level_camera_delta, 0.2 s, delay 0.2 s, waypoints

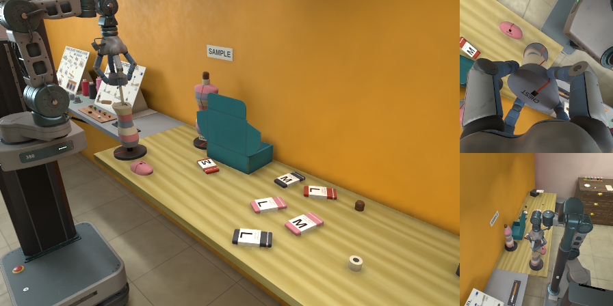R -442 306 1295, 0 100 0, -50 0 87, 96, tips 0 -55 157, 40 0 155, 0 60 157, -43 0 156. Base. Camera 634, 0 44 90, 100 1 0

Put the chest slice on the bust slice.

R500516500500502500485t500530493i472500489m500453487r532500487 B499500500
